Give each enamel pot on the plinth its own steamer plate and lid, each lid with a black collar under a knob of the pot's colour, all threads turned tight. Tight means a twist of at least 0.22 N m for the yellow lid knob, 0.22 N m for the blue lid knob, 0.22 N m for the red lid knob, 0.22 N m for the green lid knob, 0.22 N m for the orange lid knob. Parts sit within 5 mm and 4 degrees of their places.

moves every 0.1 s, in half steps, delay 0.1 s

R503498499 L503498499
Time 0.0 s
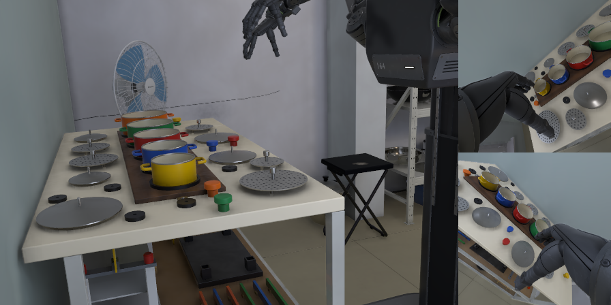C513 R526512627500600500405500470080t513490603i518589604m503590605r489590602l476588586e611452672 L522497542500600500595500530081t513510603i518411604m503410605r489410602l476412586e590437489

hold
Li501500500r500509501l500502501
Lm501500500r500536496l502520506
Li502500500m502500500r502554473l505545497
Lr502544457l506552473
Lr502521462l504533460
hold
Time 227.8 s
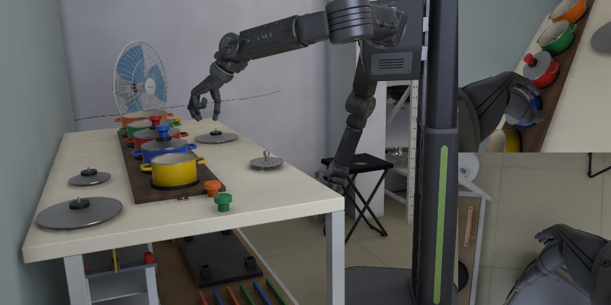C513 R587683704456563436507573568080t513490603i518589604m503590605r489590602l476588586e627569703 L486550557499600500595501469032t513483605i520439606m506438605r492466555l482468549e569494506

L619532444501494498500
L617530444501494498500
L615530443e630544469
L608532447499496497500e622544479
L594532455499496497500
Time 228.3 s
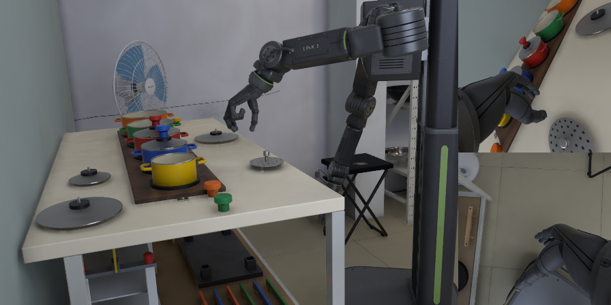C513 R587683704456563436507573568080t513490603i518589604m503590605r489590602l476588586e627569703 L510556545499600500596501473032t513483605i520439606m506438605r492466556l482467550e595503498

L568534469
L545534480
L522528491
L512518496
L504508499
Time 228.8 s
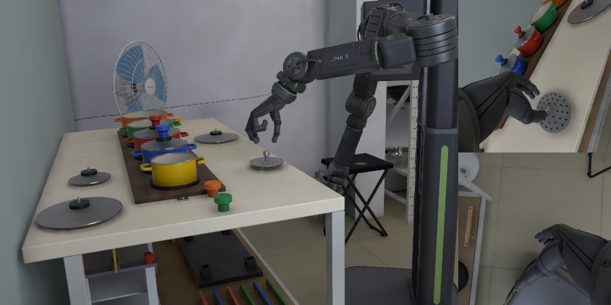C513 R587683704456563436507573568080t513490603i518589604m503590605r489590602l476588586e627569703 L519562540500600500597500474032t513483605i520439606m506438605r492466556l482467550e605506497

hold
hold
hold
L500510500
L500522500
L500530500
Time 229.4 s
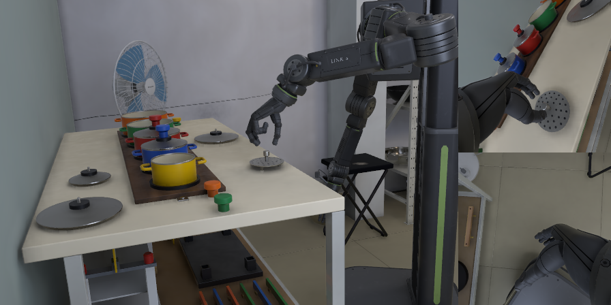C513 R587683704456564436507573568080t513490603i518589604m503590605r489590602l476588586e627569703 L519565540500600500597500474032t513483605i520439606m506438605r492466556l482467550e605505497

L502530501
L502524501
L502516501t500497500i500504500m500503500
L502510501t500495500i500506500m500505500
L502506501t500495500i500507500m500505500
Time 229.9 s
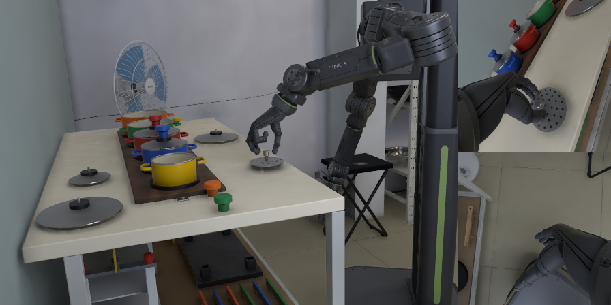C513 R587683704456564436507573568080t513490603i518589604m503590605r489590602l476588586e627569703 L519569540500600500597500474029t513482605i520441606m506440605r492466556l482467550e603505497

Lt500495500i500507500m500505500
Lt500495500i500507500m500505500
Li500507500m500505500
Lt500496500m500506500
Lt500495500m500505500
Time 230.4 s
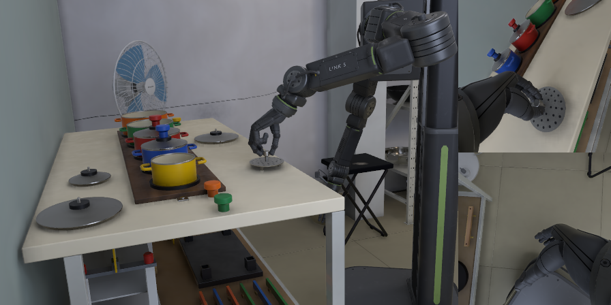C513 R587683704456564436507573568080t513490603i518589604m503590605r489590602l476588586e627569703 L519570540500600500597500474013t513475605i520451606m506448605r492466556l482467550e603505497

Lt500498499i500503499m500501499
Lt500494498i499505498m500502498r500500499
Lt501489496i499507497m499504497r500500497l501500498
hold
Lt501489497i499506498
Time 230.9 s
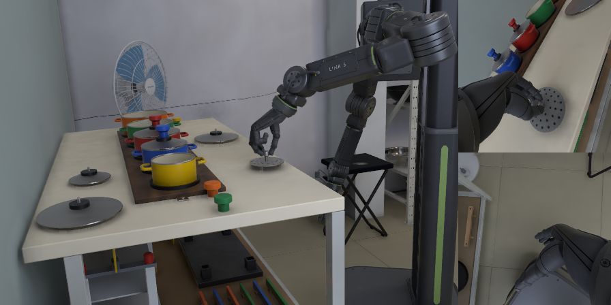C513 R587683704456564436507573568080t513490603i518589604m503590605r489590602l476588586e627569703 L519570540500600500597500474009t513473604i520453605m505450604r492466554l482467549e603505497

Lm500504499r500500498l501500498
Lr500500498
L498488499t502489497i498506498m500505498r500500498l500500498
L491470495499498502500r500500498l500500498
L472450484i498507498r500500498
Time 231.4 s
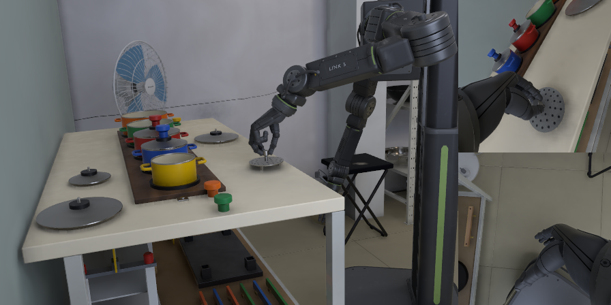C513 R587683704456564436507573568080t513490603i518589604m503590605r489590602l476588586e627569703 L518569540500600500597500474008t513472604i520453605m505450605r492467551l482467546e603505497

L445438468t502489496r500500498l500499498
L422434456t502488496i499507497m500506498r500499498
L407434446t502487495i499508496m500506497
L399434443i498508497l500499499
L398436441r500499499
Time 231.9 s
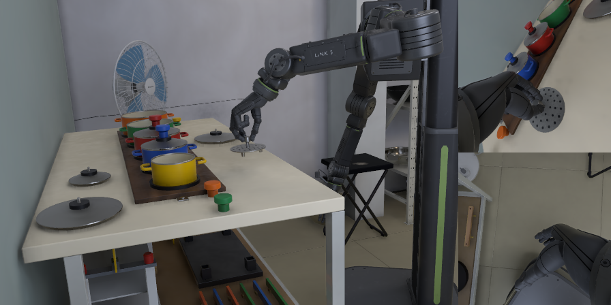C513 R587683704456564436507573568080t513490603i518589604m503590605r489590602l476588586e627569703 L505557532500600500597500475007t513472604i521454605m505450605r492466548l482466544e597503498

L396442440
L394452440
L390464438
L387474435r499499499l500499500
L390482438e392472553
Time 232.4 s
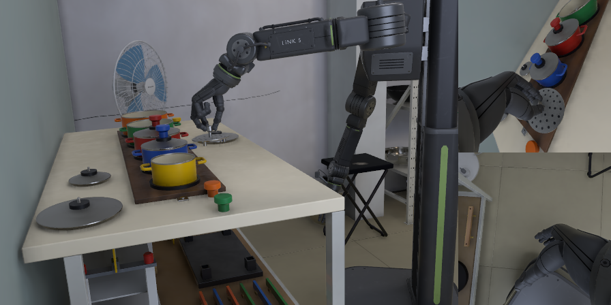C513 R587683704456564437507573568080t513490603i518589604m503590605r489590602l476588586e627569703 L480547517500600501597500474007t513472604i520454606m505450605r492465547l482465543e575496503

L400490442e394478560
L419498453
L444510466
L469518481
L488518492
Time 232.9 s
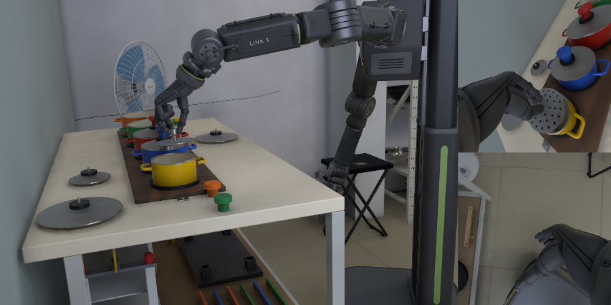C513 R587683704456564436508573568080t513490603i518589604m503590605r489590602l476588586e626569702 L463547508500600501597500474007t513472604i520454606m505450605r491464547l482464543e558494514

L497512497
hold
hold
hold
hold
L505508504505500504500
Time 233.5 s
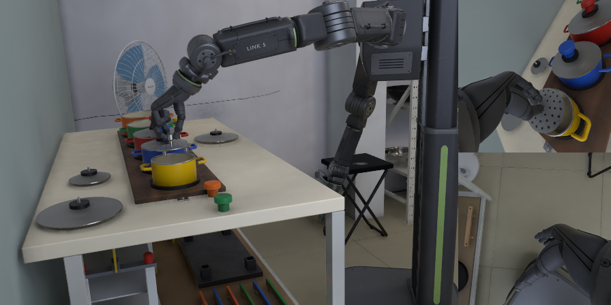C513 R587683704456564437507573568080t513490603i518589604m503590605r489590602l476588586e626569702 L463549508500600500597500475007t513472604i520454606m505450605r491464547l482464543e557495515

L505516504510500508500
L505528504
L504536501
L503546503
L503550503
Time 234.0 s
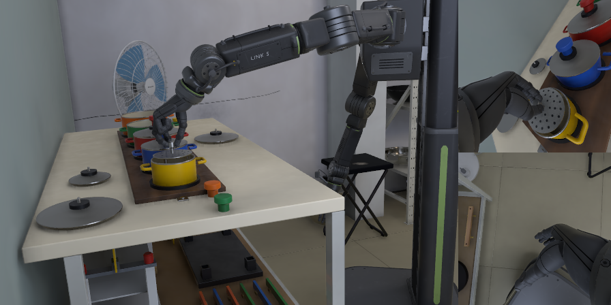C513 R587683704456564437507573568080t513490603i518589604m503590605r489590602l476588586e626569702 L463555508496600504597505475007t513472604i520454606m505450605r491464547l482464543e557497514

L504550501
L504546501
L502536501
L502528501
L502518501
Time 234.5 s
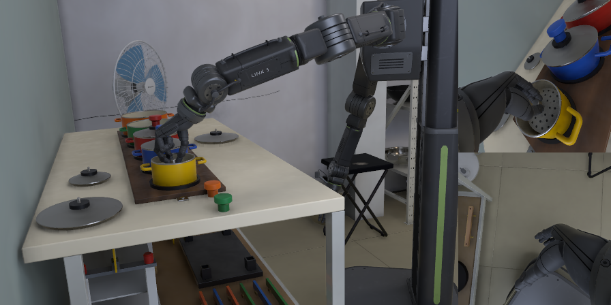C513 R587683704456564437507573568080t513490603i518589604m503590605r489590602l476588586e626569702 L463565508496600505597505475007t513472604i520454606m505450605r491464547l482464543e556502516

hold
L504502501
hold
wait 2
L502500501500496500500t500494498i499504498m500503499
L502500501500494500500t500501500i500501500m500501500
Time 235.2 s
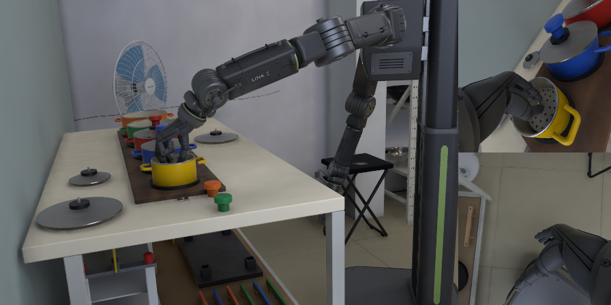C513 R587683704456564436507573568080t513490603i518589604m503590605r489590602l476588586e626569702 L463566508496600504597505475007t513472604i520454606m505450604r491464547l482464543e555503517

Li500499500m500499500
L504498501t500501500i500498500m500498500
L502496501t500502500i500497500m500497500
L502488501t500502500i500497500m500497500
L504468499t500509500i500488500m500491500r500500502l500502502
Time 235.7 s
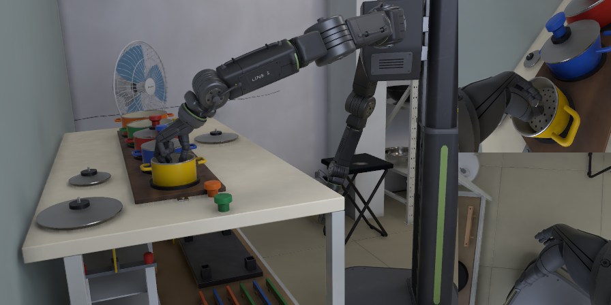C513 R587683704456564437507573568080t513490603i518589604m503590605r489590602l476588586e626569702 L463567508496600504597505477012t512474604i520452606m505448605r491464547l482464543e556503516

L510448495499498497500t500503500i500493499m500497500r500501503l500501502
L534438476497494497500t500507501i500490500m500494501r500502506l501502504e537462466
L559442453497488497500t500510501i500489500m500491501l500501502
L581462433497476497500t500512500i500487500m500488500r500500503
L592488424497464497500t500508500r500500502l500500501
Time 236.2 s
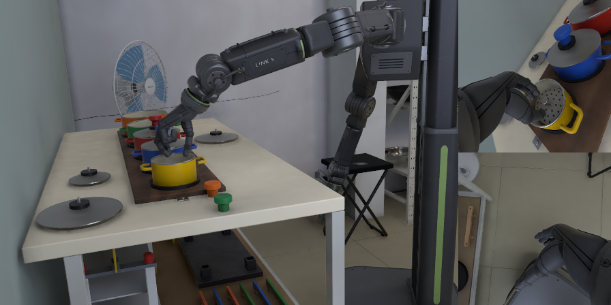C513 R587683704456563436507573568080t513490603i518589604m503590605r489590602l476588586e626569702 L468557503497600503598503482036t512486605i520436606m505437606r491466553l482467546e565497509

L589514427499460497500
L577534438499460497500i500499500r500500502
L553544457499472497500l501500501
L534544476498482495500l500500501
L516534491l500500501
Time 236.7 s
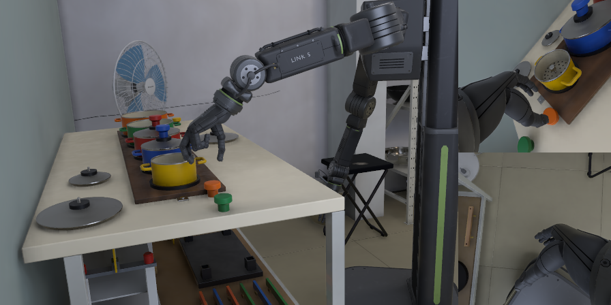C513 R587683704456564437507573568080t513490603i518589604m503590605r489590602l476588586e626569702 L483560490499600501600501506049t512491605i520430605m505430605r491466555l482467548e578498502

L507520498l500500501
L504508501
Ll501500501
hold
hold
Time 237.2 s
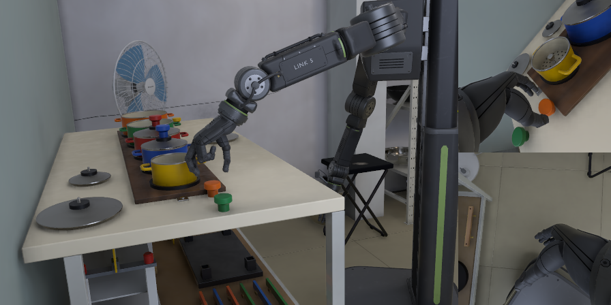C513 R587683704456564437507573568080t513490603i518589604m503590605r489590602l476588586e626569702 L485565489501600500600499509049t512491605i520430605m505430605r491466555l482467549e578499502

L502510501499500502500l500500501
L503524499
L503532499
L503532499
L502526501
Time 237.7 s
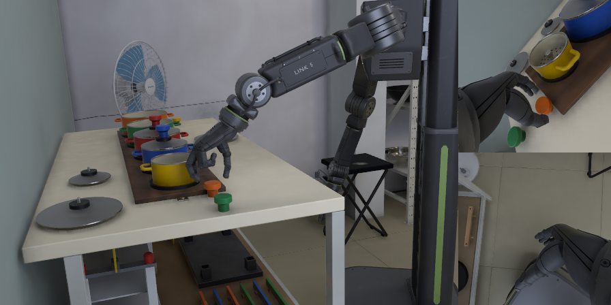C513 R587683704456564437507573568080t513490603i518589604m503590605r489590602l476588586e626569702 L485569489500600500600500509049t512491605i520430605m505430605r491466555l482467550e577499503

L501518503t500498500i500503500m500503500
L503512503t500492500i500508500m500508500
L504506501t500488500i500512500m500512500
Lt500498500i500502500m500502500
Lt501492498i500504499m500503499r500500499l500500499
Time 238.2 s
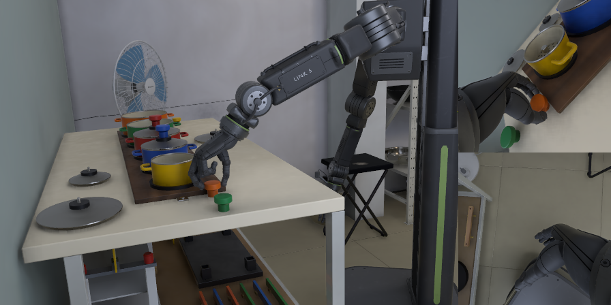C513 R587683704456564437507573568080t513490603i518589604m503590605r489590602l476588586e626569702 L485573489500600500600500509032t512484605i520439605m505439605r491466555l482467550e575500503

L502498501t502484496i499507498m500507498r500500498l500500498
Lt503474492i499514497m500513496l501500498
Lt502477493r500500498l501500498
Lt502477493m500512496r500500498l501499498
Lr500500498
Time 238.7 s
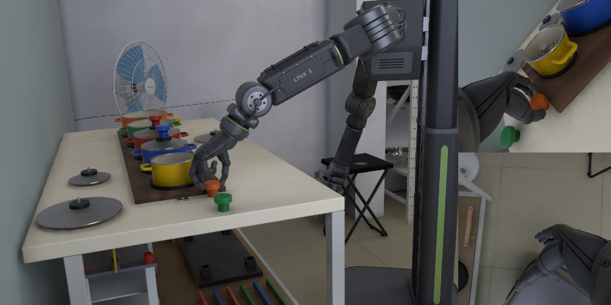C513 R587683704456564437507573568080t513490603i518589604m503590605r489590602l476588586e626569702 L485573489500600500600500509028t513481604i521440605m505440605r491466553l482467548e575500503

Li498512497r500500498l500500498
Lr500500498l500500498
hold
L504486501500494500500r500500498l500500498
L504468501500486500500
L510448501500476500500
L516434502499466502500r500499498l500499499
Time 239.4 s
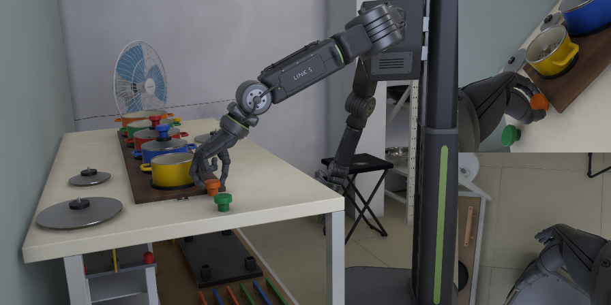C513 R587683704456564437507573568080t513490603i518589604m503590605r489590602l476588586e626569702 L485571489500600500599500514028t513481604i520440605m505440605r492466549l482466544e577499502

L524430498497460501500
L531428496497456501500
L538430494499454502500
L542434494500454500500e544510490
L542440494500462500500e541514491
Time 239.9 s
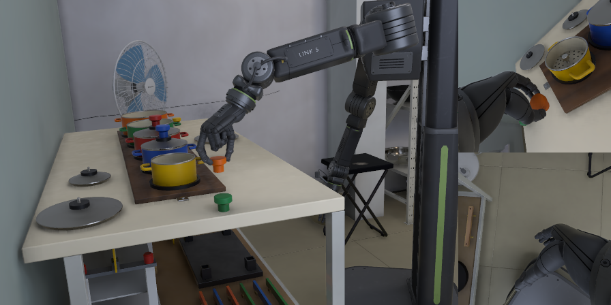C513 R587683704456564436507573568080t513490603i518589604m503590605r489590602l476588586e626569702 L491557488500600500591501542028t513481604i520440605m505440605r492465547l482465543e588499499

L540450495500474500500
L531462496500486500500
hold
hold
hold
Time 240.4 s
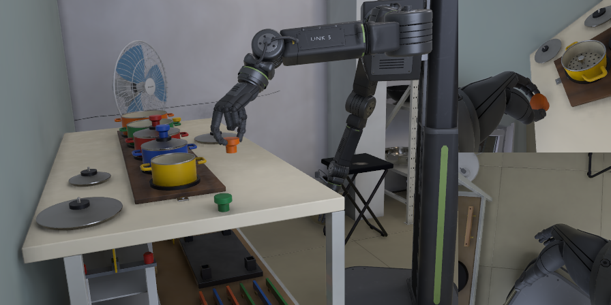C513 R587683704456564437507573568080t513490603i518589604m503590605r489590602l476588586e627569703 L497549487499600500583501555028t513481604i520440605m505440605r492465547l482465543e593501498

hold
B499502498
B497509492
B495519483
B492529474
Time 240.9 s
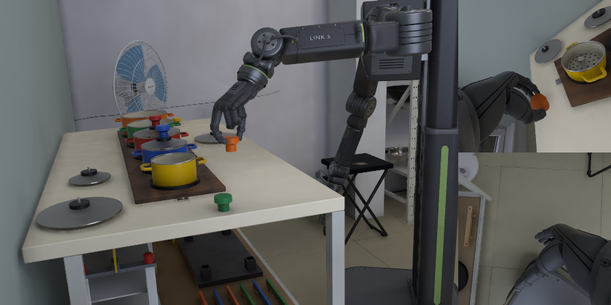C513 R588683704455563437508573568080t513490603i518589604m503590605r489590602l476588586e628569701 L496548487500600499584501554028t513481604i520440605m505440605r492465547l482465543e592501497

B490538467
L502502494 B488546460
B486552454
B485557449
B485561446
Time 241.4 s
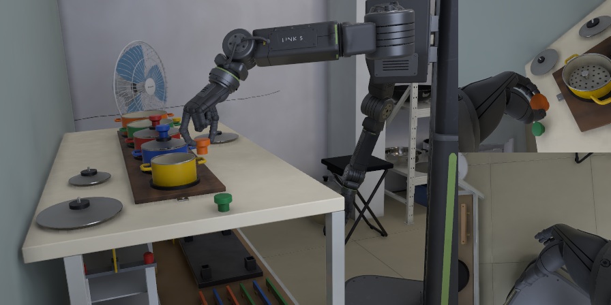C513 R599683687447563443517573566080t513490603i518589604m503590605r489590602l476588586e638569679 L479548484500600500590501543028t513481604i520440605m505440605r492465547l482465543e575501482

B485563444
B485563444
B485561445
B485558448
B486553453
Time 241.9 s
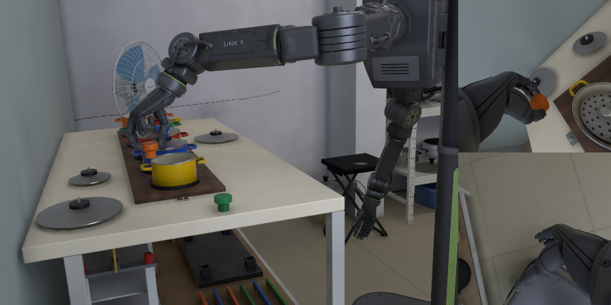C513 R611683658437564456530573561080t513490603i518589604m503590605r489590602l476588586e648569643 L452549485500600500597500523028t513481604i520440605m505440605r492465547l482465543e545501463

B488547458
B490540464
B491532472
B493522480
B496512489
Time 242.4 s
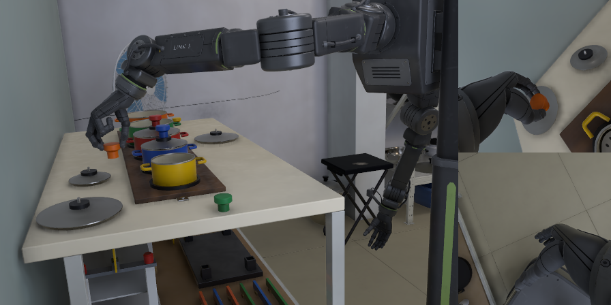C513 R616683635431564466540573556080t513490603i518589604m503590605r489590602l476588586e650569614 L432549489500600500600500507028t513481604i520440605m505440605r492465547l482465543e520501452

hold
hold
hold
hold
hold
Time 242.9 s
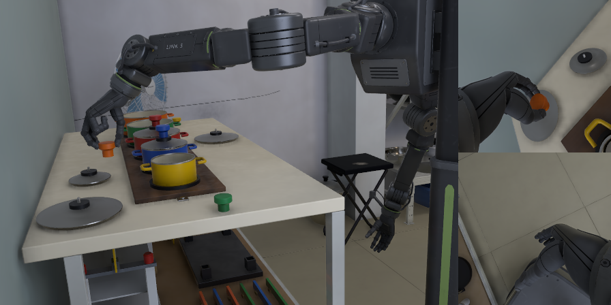C513 R617683634430563467540573555080t513490603i518589604m503590605r489590602l476588586e650569613 L431548491499600500600501506028t513481604i520440605m505440605r492465547l482465543e519501452

hold
hold
hold
L501486498500490500500
L499478491500478500500
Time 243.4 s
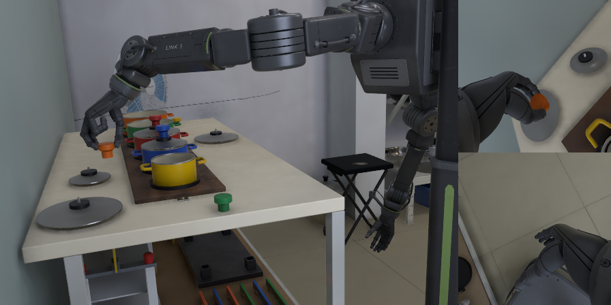C513 R617683634430564467540573555080t513490603i518589604m503590605r489590602l476588586e650569613 L431548490500600500600500506028t513481604i520440605m505440605r492465547l482465543e519501452

L493480483500468500500
L489492477500462500500
L485504471500458500500
L483512469500458500500
L486514468500456500500
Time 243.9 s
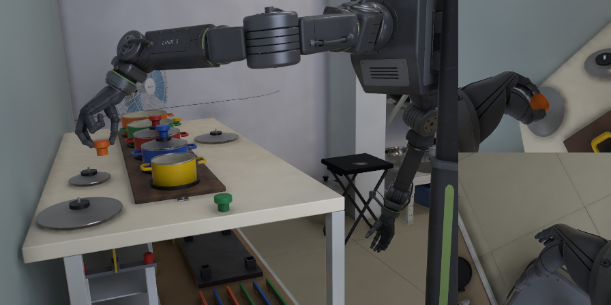C513 R617683634430564467540573555080t513490603i518589604m503590605r489590602l476588586e650569613 L428547487500600500596500527028t513481604i520440605m505440605r492465547l482465543e517500454

L485516469499456502500
L485516469499456502500
L485518471497456501500
L485518469498456499500
L487518470500458500500
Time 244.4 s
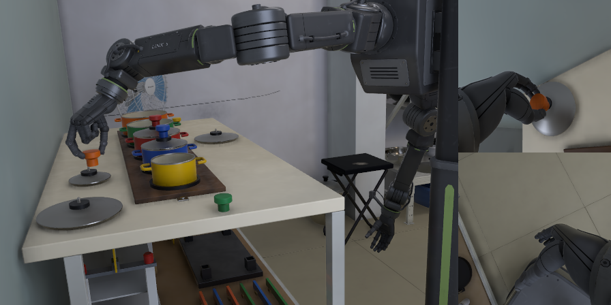C513 R617683634430564467540573555080t513490603i518589604m503590605r489590602l476588586e650569613 L425551480500600500583500556028t513481604i520440605m505440605r492465547l482465543e512498459

L487518470499458502500
L487520472499458502500
L487522472499456502500
L488522475500458500500
L490526480500468500500
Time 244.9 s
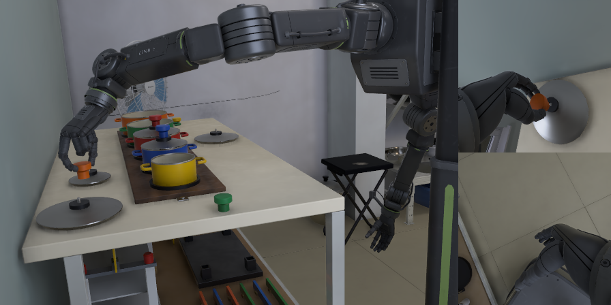C513 R617683634430564467540573555080t513490603i518589604m503590605r489590602l476588586e650569613 L421555474500600500562500579028t513481604i520440605m505440605r492465547l482465543e506497466

L493528485500480500500
L497524490
L500516494
hold
hold
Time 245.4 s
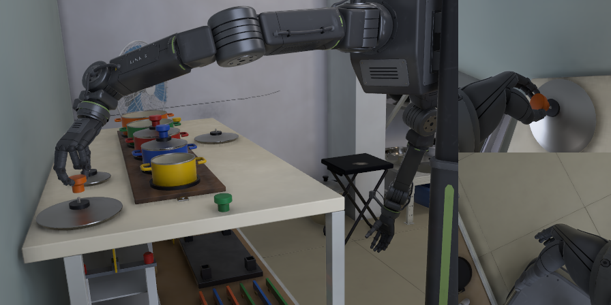C513 R617683634430564467540573555080t513490603i518589604m503590605r489590602l476588586e650569613 L419561471500600501549499587028t513481604i520440605m505440605r492465547l482465543e503498471

hold
hold
L502498501497500501500
L500498500
L499502502
L500506500
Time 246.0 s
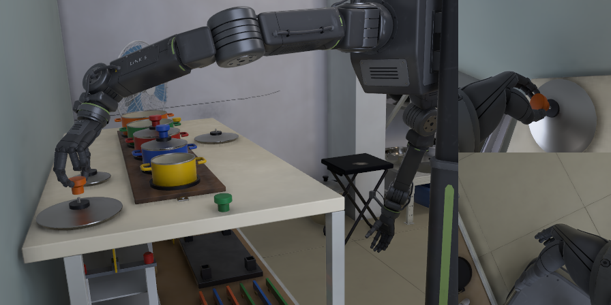C513 R617683634430564467540573555080t513490603i518589604m503590605r489590602l476588586e650569613 L419561471500600499549501587028t513481604i520440605m505440605r492465547l482465543e502498472

L502510501
L502510501
L502512501
L502512501
L504512499
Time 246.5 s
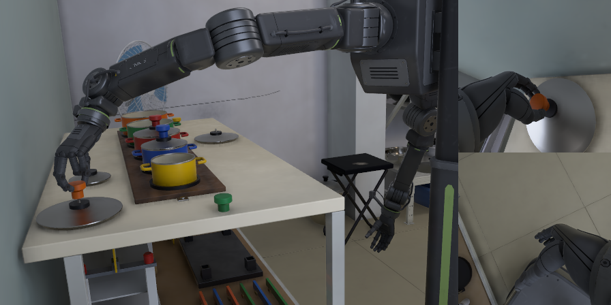C513 R617683634430564467540573555080t513490603i518589604m503590605r489590602l476588586e650569613 L419564471500600499549501587028t513481604i520440605m505440605r492465547l482465543e502499473

L504510499
hold
hold
hold
L502500501500522500500
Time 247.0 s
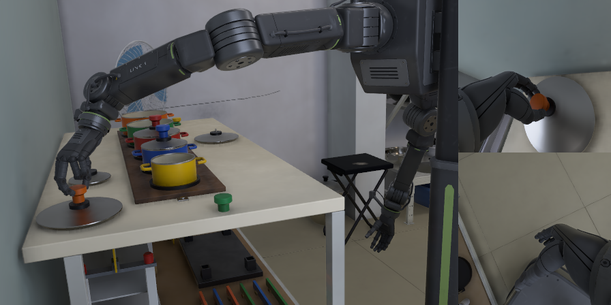C513 R617683634430564467540573555080t513490603i518589604m503590605r489590602l476588586e650569613 L419566471500600499549501587028t513481604i520440605m505440605r492465547l482465543e502499473

L501502498503546499500
L501502498503574499500
L501504498503592499500
L501506498500602500500
L502508501500606500500
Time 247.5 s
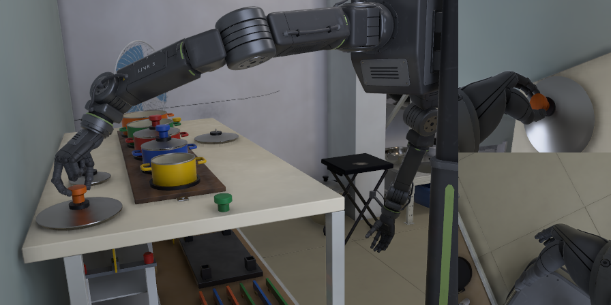C513 R617683634430563467540573555080t513490603i518589604m503590605r489590602l476588586e650569613 L419566470501600500584499553028t513481604i520440605m505441604r492465547l482465543e508499464

L502510501500608500500
L502510501502608501500
L502510501502606501500
L501508498501602503500
L501506498499594502500
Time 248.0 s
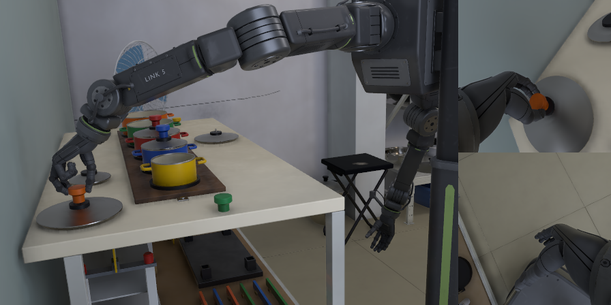C513 R617683634430563467540573555080t513490603i518589604m503590605r489590602l476588586e650569613 L419566471502600500599498488028t513480604i520440605m505440604r492465547l482465543e511499460

L501502498501582503500t501482495i498510498m500509498r500499500
L500500500501560503500t500493498i499504499m500504499
L502496501t499500500i500499500m500499500r500501500
L503496499499496502500t500501500r500501500
L503498499500462500500t499501500i500498500m500498500
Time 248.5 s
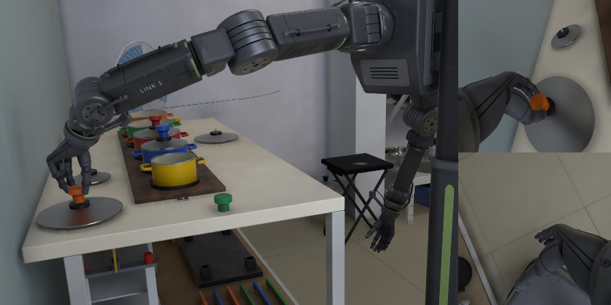C513 R617683634430564467540573555080t513490603i518589604m503590605r489590602l476588586e650569613 L419566471500600500584500446031t513483604i520439605m505439604r492465548l482465543e507501465

L503498499500430500500t499501500i500498500m500497500
L502496501500410500500t500505500i500495500m500495500r500500501l500500501
L499494502499398502500i500495500m500495500r500500503
L497492503499390504500i500496500l500502504
L498492499498386506500i500499500m500499500r500501505l500501503
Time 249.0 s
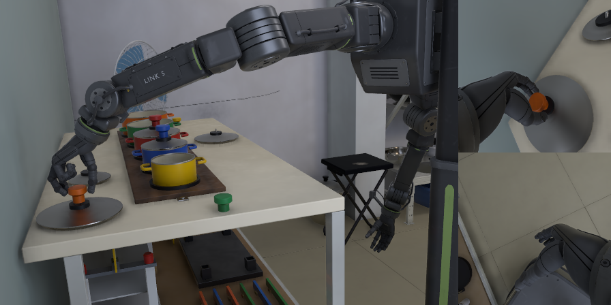C513 R617683634430564467540573555080t513490603i518589604m503590605r489590602l476588586e650569613 L419566470503600500600497497041t513487604i520433605m505433604r492466549l481465544e512499459

L498494499498384506500m500500501l501502503
L499496496498384506500r500500504l501501502
L501496496497384503500t500498500i500501500r500500503l501500503e448498564
Re500500500 L503496497497394501500t500495500i500507500m500506500
L503494499497408501500i500510500m500505500
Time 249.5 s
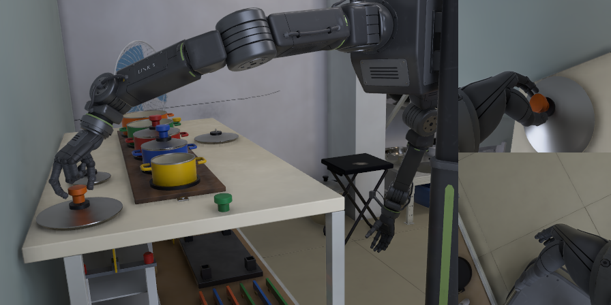C513 R617683634430564467540573555080t513490603i518589604m503590605r489590602l476588586e650569612 L419566470500600501571499571041t513487604i520433605m505433605r492466555l482467549e507500465

L504494499498436499500t500496500i500505500m500505500l500500501
L506496502498464499500t500502500i500504500m500505500
Lt500501500i499500500m501503500
Lt501492499i499504499m500503499r500500499l500500499
L504498499t501482496i499508498m500506497r500500498l500500498
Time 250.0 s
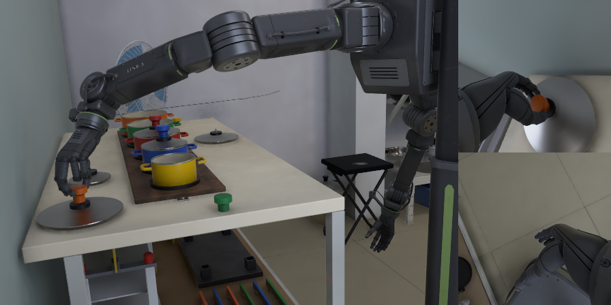C513 R617683634430564467540573555080t513490603i518589604m503590605r489590602l476588586e650569613 L419566470500600500541500591032t512485604i520441605m505440605r492467556l482467550e500500475

Lt502474493i499512497m500510496r500500497
Lt502477493l501500498
L503498499500502500500t502476493i498514496m500512496r500500498l501500498
L503498499500518500500r500500498
L503500499500540500500m499512496r500500498l500500498
L501502498500568500500i498513497r500500498l500500498
L501504498500588500500
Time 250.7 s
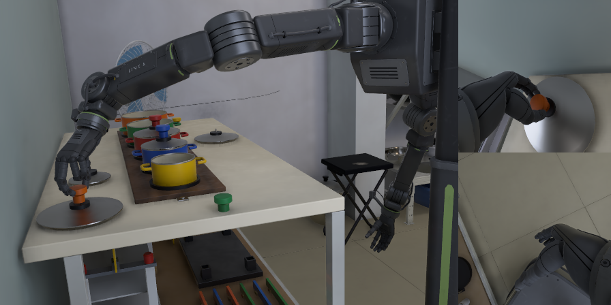C513 R617683634430564467540573555080t513490603i518589604m503590605r489590602l476588586e650569613 L419566470500600500549500587028t513482604i520442605m505441605r492467551l483467546e502500473

L501504498500600500500r500500498l500500498
L502506501500606500500
L502508501500608500500
L502510501502608501500t501477493m500510497r500499499l500499499
L504510499502608501500
